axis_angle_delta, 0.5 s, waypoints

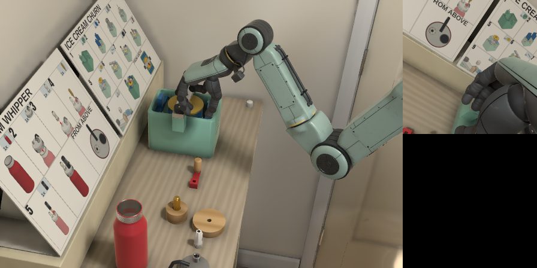R 646 -62 218, 2 0 -100, 100 9 2, 36, tips 19 29 149, 31 83 150, 8 84 150, -13 48 79. Camera 185 1074 1068, 29 -74 -60, -92 -40 4

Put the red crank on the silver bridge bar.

position: -0.9 0.4 -14.3; rotation: 0.02 0.18 0.98 3.7; gripper: 3.6; thumb: 0.0 0.1 0.0; index: 0.0 0.0 -0.1; middle: 0.0 0.0 0.0; ring: 0.0 0.0 0.0
